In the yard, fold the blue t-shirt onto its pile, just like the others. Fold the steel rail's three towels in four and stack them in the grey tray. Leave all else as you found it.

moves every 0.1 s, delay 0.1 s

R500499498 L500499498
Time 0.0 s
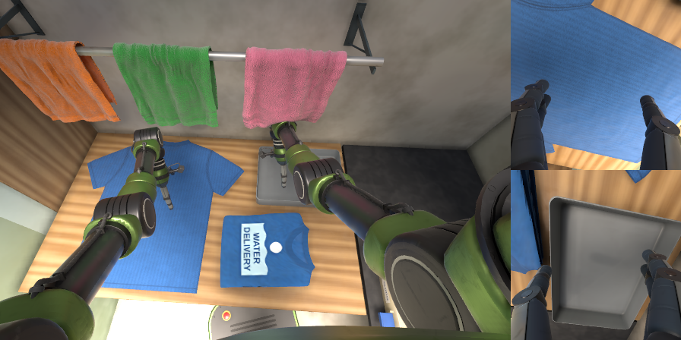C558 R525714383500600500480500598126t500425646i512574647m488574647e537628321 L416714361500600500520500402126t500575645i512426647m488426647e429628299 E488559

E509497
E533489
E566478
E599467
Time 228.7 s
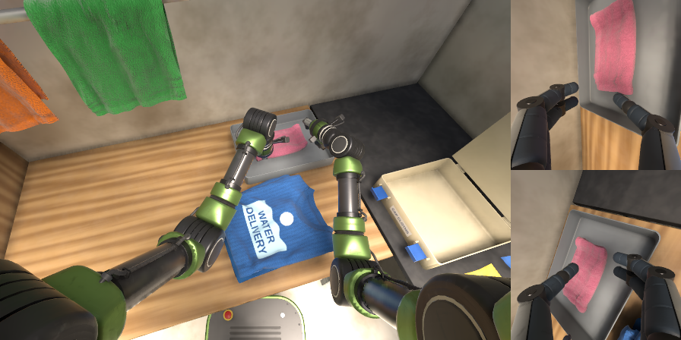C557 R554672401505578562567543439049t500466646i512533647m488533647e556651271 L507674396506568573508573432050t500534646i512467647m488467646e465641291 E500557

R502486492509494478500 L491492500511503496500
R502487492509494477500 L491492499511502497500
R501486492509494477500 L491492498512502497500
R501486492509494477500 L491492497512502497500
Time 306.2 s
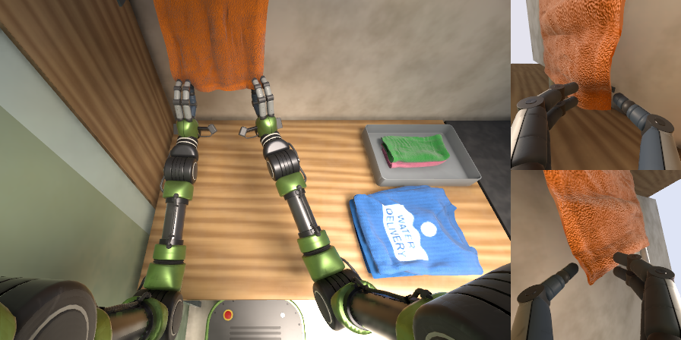C557 R501611393476430567523429434050t500466646i512533647m488533647e547653264 L453613393504430571504571570050t500534646i512467647m488467647e444655256 E500557

L500498500506500500500
L500498501507500500500
L500498501507500500500
L501498501507500500500
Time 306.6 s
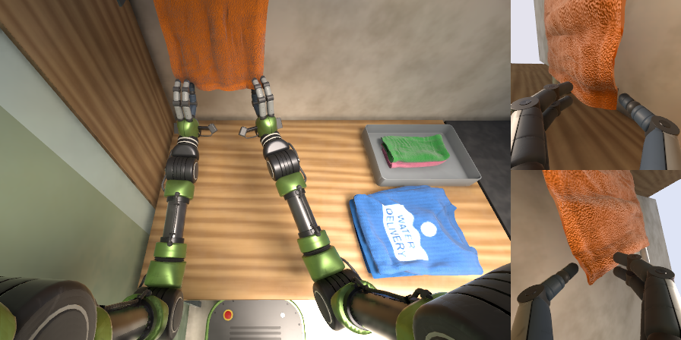C557 R501611393476430567523429434050t500466646i512533647m488533647e547653264 L453613394504425566504566575067t500543646i512459647m488459647e444654258 E500557

L501498501507500500500
L501498500507500500500
hold
L500498499503500499500
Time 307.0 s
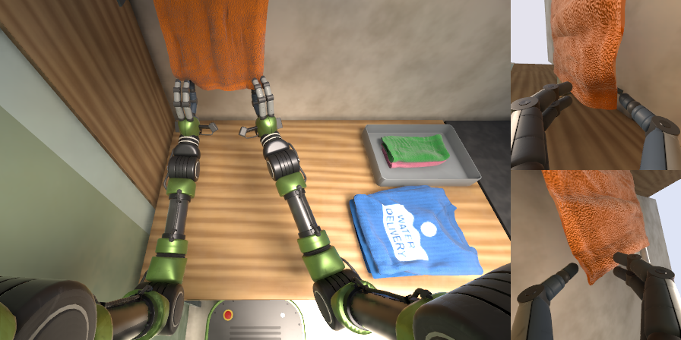C557 R501611393476430567523429434050t500466646i512533647m488533647e547653264 L453612394504420560504561579067t500543646i512458647m488458647e445654260 E500557

L500499499
L500499499501500500500
hold
hold
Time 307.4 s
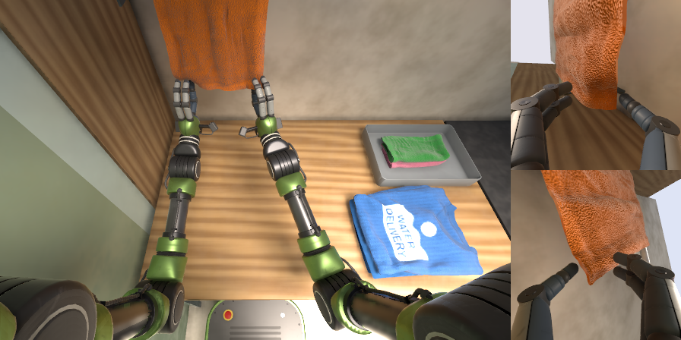C557 R501611393476430567523429434050t500466646i512533647m488533647e547653264 L453612394504419559505559581067t500543646i512458647m488458647e445654261 E500557

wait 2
L501504498
L500509498
L500513497
L500514497
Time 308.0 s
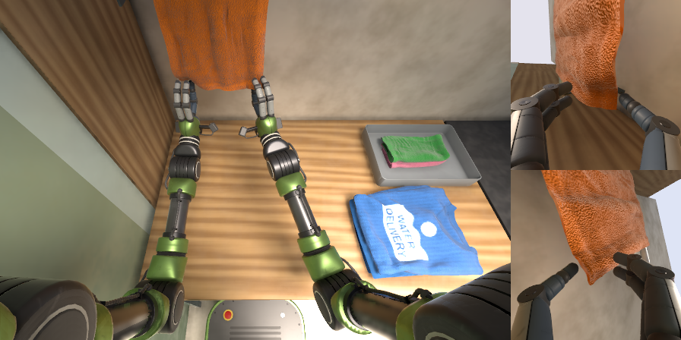C557 R501611393476430567523429434050t500466646i512533647m488533647e547653264 L453613394504419559505559581067t500543646i512458647m488458647e445654261 E500557

L501513497
L501510498
hold
hold
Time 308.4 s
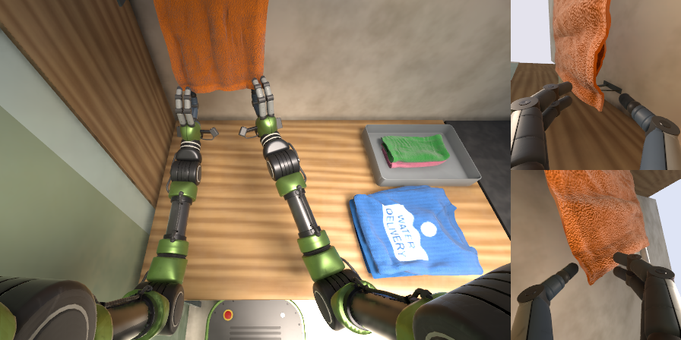C557 R501611393476430567523429434050t500466646i512533647m488533647e547653264 L453618394504419559505559581067t500543646i512458647m488458647e445654260 E500557

hold
hold
hold
hold
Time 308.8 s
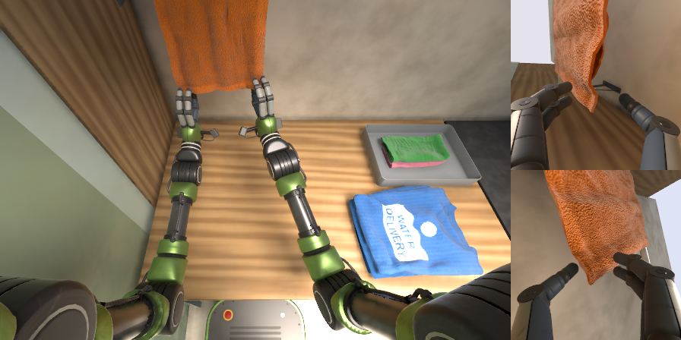C557 R501611393476430567523429434050t500466646i512533647m488533647e547653264 L453618394504419559505559581067t500543646i512458647m488458647e445654260 E500557

hold
hold
hold
hold
